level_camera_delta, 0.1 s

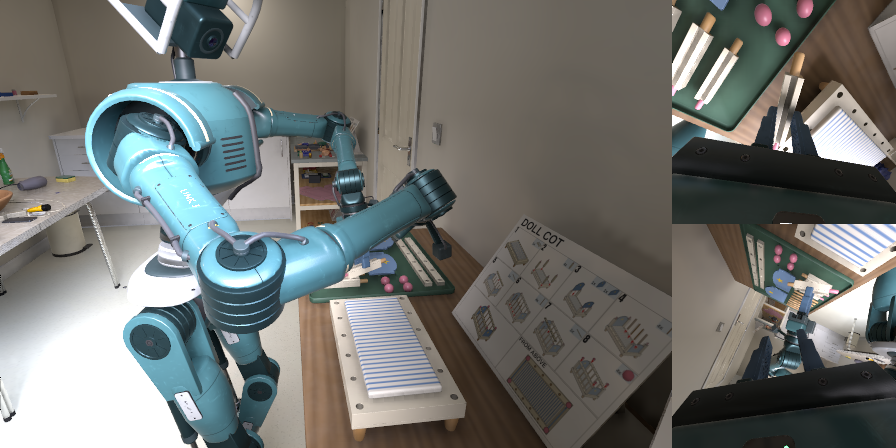R 127 263 716, -4 51 86, -75 55 -37, 36. L 65 436 881, 15 98 -16, 56 -22 -80, 21. Base. Camera 1352, 0 35 94, 100 0 0

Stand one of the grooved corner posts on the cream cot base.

R503510503501496497500 L505483489492483496480
